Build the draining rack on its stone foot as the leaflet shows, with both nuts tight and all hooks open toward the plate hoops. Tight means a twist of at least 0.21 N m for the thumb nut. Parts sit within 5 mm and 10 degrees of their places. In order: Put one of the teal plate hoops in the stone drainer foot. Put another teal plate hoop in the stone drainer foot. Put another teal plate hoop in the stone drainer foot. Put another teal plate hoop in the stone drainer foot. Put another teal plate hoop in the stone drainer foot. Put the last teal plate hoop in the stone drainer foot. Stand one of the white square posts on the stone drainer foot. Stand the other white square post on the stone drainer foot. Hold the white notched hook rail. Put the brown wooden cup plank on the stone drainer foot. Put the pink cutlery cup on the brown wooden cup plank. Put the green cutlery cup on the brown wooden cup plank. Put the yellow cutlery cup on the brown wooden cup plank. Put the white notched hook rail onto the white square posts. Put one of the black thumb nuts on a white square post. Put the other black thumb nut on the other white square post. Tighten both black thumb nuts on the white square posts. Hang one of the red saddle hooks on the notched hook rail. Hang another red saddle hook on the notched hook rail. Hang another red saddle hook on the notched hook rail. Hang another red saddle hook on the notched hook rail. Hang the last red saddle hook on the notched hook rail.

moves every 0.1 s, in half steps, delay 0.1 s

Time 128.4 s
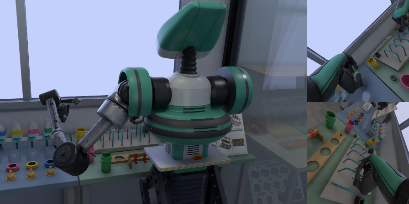C518 R491648618514599507404515476000t519537606i520553608m506545563r490543556l478541551e588587606 L406628573500595531499531405006t518468606i518437608m507457574r490460566l479461560e441622467

R501512496499494502500
R501512498499496502500
R500512500
R500510500
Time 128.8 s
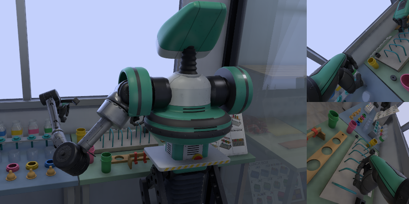C518 R491650617512599508405514473000t519537606i520553608m506545563r490543556l478541551e588589605 L406628573500595531499531405006t518468606i518437608m507457574r490460566l479461560e441622467

R500508500
R500508500
hold
hold
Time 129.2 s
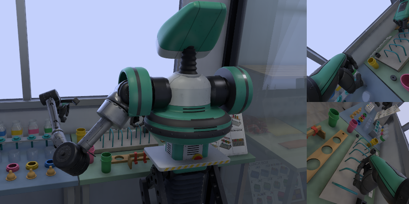C518 R491652617512599509405514473000t519537606i520553608m506545563r490543556l478541551e588590605 L406628573500595531499531405006t518468606i518437608m507457574r490460566l479461560e441622467

hold
R500502500
R500508500
R500514500
